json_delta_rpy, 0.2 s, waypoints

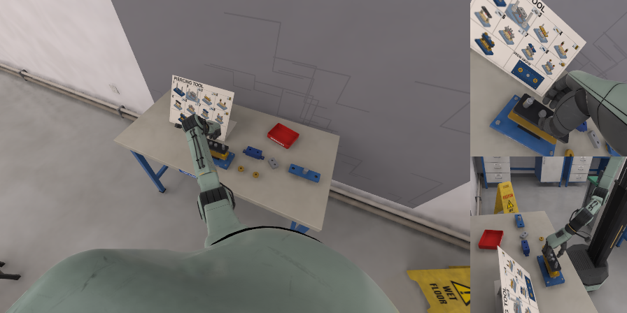R 610 478 945, 0 0 -100, 100 7 0, 31, tips 20 31 148, 31 80 150, 8 81 150, -14 49 80. Base. Camera 94 36 1713, 51 29 -81, 49 -87 0

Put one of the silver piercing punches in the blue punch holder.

{"arm": {"position": {"x": -0.3, "y": 0.0, "z": -13.1}, "rotation": {"roll": 0.1, "pitch": -0.1, "yaw": 0.0}, "grip": 0.22, "thumb": {"thumb_x": 0.0, "thumb_y": 2.5, "thumb_z": 0.0}, "index": {"index_x": 0.0, "index_y": -2.5, "index_z": 0.0}, "middle": {"middle_x": 0.0, "middle_y": -3.5, "middle_z": 0.0}, "ring": {"ring_x": 0.0, "ring_y": 0.0, "ring_z": 0.1}}}
